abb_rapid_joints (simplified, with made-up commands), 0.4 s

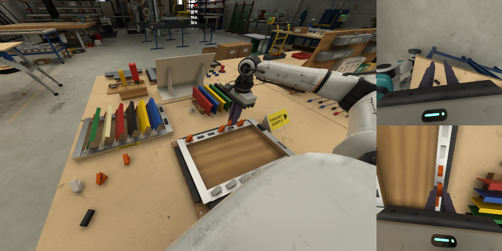R joints 90 83 -89 97 -90 91 -61, 402 -493 80, -1 0 -100, 97 -25 -1, 15. L joints 118 72 -106 113 102 -97 -36, 390 350 168, 0 0 -100, 97 22 0, 29. Torso joints 363. Base. Head -34 43. Camera 138 -47 488, 60 -41 -68, -57 -82 0
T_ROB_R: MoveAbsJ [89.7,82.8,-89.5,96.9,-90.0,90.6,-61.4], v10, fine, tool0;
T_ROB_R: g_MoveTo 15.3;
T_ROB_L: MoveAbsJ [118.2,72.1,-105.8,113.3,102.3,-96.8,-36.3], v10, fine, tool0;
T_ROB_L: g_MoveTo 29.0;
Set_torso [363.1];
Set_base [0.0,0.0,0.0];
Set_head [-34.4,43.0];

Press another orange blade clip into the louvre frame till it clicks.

T_ROB_R: MoveAbsJ [88.4,83.4,-90.1,97.5,-90.5,88.7,-63.2], v30, fine, tool0;
T_ROB_R: g_MoveTo 0.3;
Set_head [-34.3,43.0];
